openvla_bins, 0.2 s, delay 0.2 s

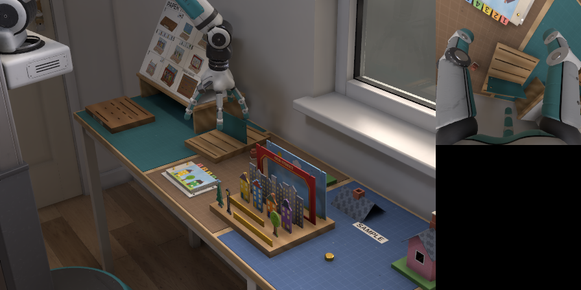R -6 -104 1922, -5 84 54, -12 -54 83, 158, tips 0 -94 144, 90 -29 144, 55 76 145, -55 77 145, -90 -29 145. Base. Camera 929, -5 -89 -45

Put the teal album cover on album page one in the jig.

141 117 149 126 60 101 255 128 128 128 128 128 128 128 128 128 128 128 128 128 128 128 128 128 128
